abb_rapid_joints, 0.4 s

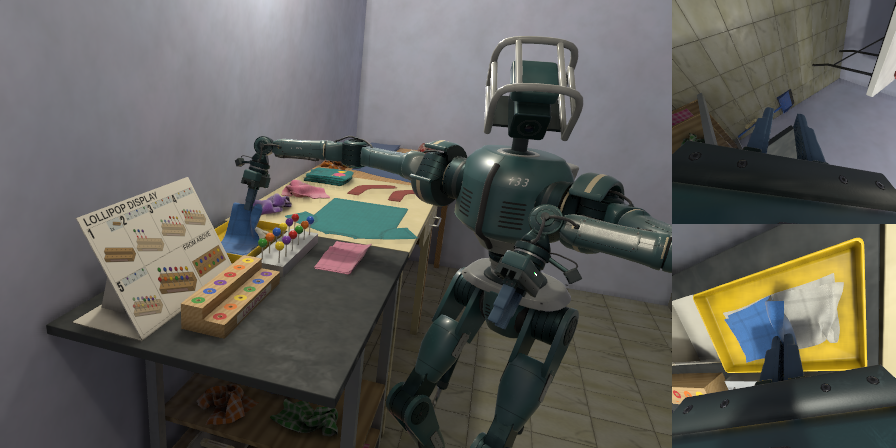R joints 121 93 -120 44 -79 78 12, 302 -777 117, 29 0 -96, -84 -47 -25, 3. L joints 95 65 -90 141 62 -83 -12, 409 217 182, 57 0 -82, 82 1 57, 28. Torso joints 353. Base. Camera 1264 635 659, -66 -68 -33, -73 68 7
T_ROB_R: MoveAbsJ [120.9,92.9,-120.3,44.2,-78.9,78.2,12.1], vmax, fine, tool0;
T_ROB_R: g_MoveTo 2.9;
T_ROB_L: MoveAbsJ [95.2,65.4,-89.5,140.9,61.5,-83.0,-12.4], vmax, fine, tool0;
T_ROB_L: g_MoveTo 28.1;
Set_torso [353.1];
Set_base [0.0,0.0,0.0];

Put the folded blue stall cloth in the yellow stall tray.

T_ROB_R: MoveAbsJ [117.2,93.7,-126.2,39.2,-66.8,72.8,4.0], vmax, fine, tool0;
T_ROB_R: g_MoveTo 5.1;
Set_base [0.1,0.0,0.0];
